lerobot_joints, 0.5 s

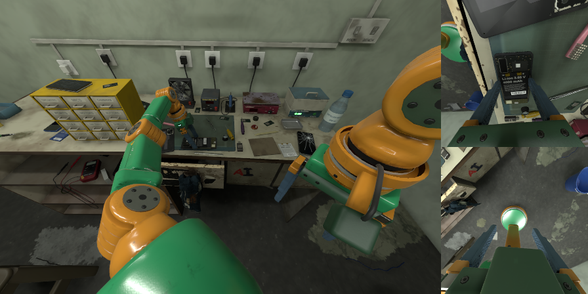R joints 126 5 -86 89 -55 97 -93, 278 20 219, 0 0 -100, 0 -100 0, 80. L joints 55 65 -28 34 76 -91 -82, 361 476 24, 23 -21 -95, 68 74 0, 61. Torso joints 764. Camera 109 59 492, 48 48 -73, 71 -70 0
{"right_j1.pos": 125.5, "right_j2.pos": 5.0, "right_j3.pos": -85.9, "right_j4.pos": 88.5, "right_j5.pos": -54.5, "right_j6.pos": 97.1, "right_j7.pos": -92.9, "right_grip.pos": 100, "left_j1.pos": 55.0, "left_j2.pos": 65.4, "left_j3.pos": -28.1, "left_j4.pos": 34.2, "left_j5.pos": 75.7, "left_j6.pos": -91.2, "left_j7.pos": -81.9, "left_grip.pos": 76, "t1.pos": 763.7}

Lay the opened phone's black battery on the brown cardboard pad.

{"right_j1.pos": 125.6, "right_j2.pos": 5.2, "right_j3.pos": -85.9, "right_j4.pos": 88.8, "right_j5.pos": -54.5, "right_j6.pos": 97.1, "right_j7.pos": -92.9, "right_grip.pos": 100, "left_j1.pos": 57.6, "left_j2.pos": 66.4, "left_j3.pos": -28.2, "left_j4.pos": 36.0, "left_j5.pos": 74.7, "left_j6.pos": -94.2, "left_j7.pos": -80.4, "left_grip.pos": 66, "t1.pos": 763.6}
